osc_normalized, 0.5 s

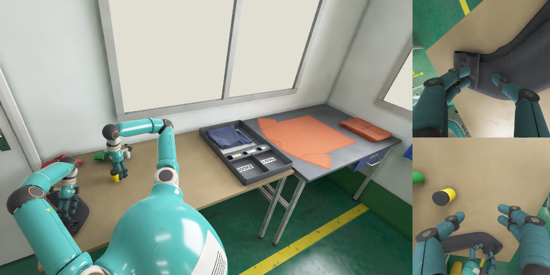R 370 -241 952, -1 0 -100, -89 46 1, 59, tips 0 -39 145, 12 37 147, -12 38 147. L 483 -20 839, -14 38 -91, 31 -86 -41, 38, tips 0 28 146, 12 -27 147, -12 -27 147. Base. Camera -244 396 1727, 23 -80 -55, -94 -33 8

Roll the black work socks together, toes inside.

[0.000, 0.000, 0.000, 0.000, 0.000, 0.000, 0.05, 0.000, 0.000, 0.000, 0.000, 0.000, 0.000, 0.000, 0.000, 0.000, 0.005, -0.015, 0.090, -0.275, -0.110, -0.002, 0.28, 0.000, 0.019, 0.000, 0.000, -0.022, 0.001, 0.000, -0.019, 0.000, 0.000, 0.000, 0.000]
